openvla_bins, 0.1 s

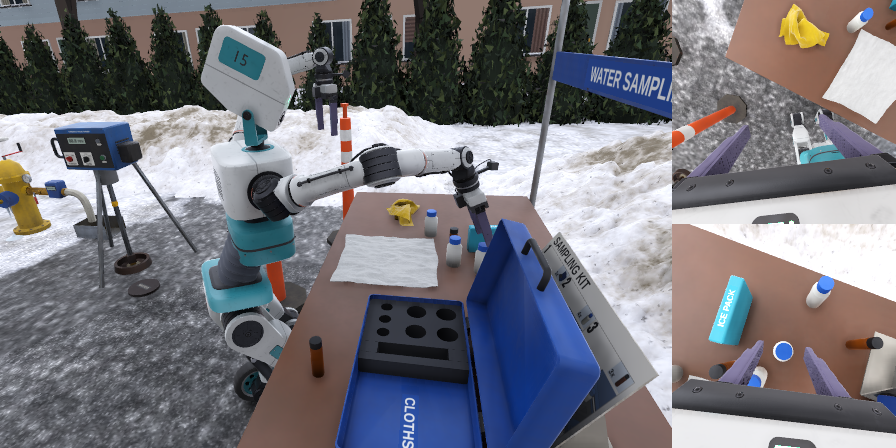R 444 35 1174, 42 83 38, 0 41 -91, 75. L -33 -363 1514, 5 91 41, 39 36 -85, 128. Base. Camera 667, -5 -91 -42

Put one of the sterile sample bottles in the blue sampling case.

128 132 130 128 128 128 132 128 128 128 128 128 128 255 128 128 128
